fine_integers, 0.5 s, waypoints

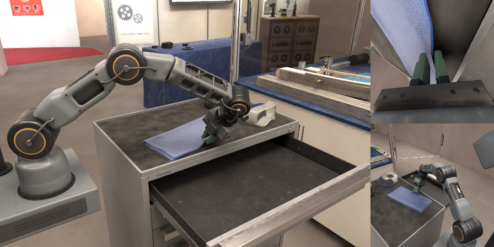R 566 -113 991, -13 56 -81, 18 -79 -58, 13. Camera -2 -878 1452, 48 78 -40, 85 -53 -2
56587,-11300,99057,-25093,-2834,948,1310

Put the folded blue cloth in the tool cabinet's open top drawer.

56740,-12498,101515,-25306,-4773,934,1756
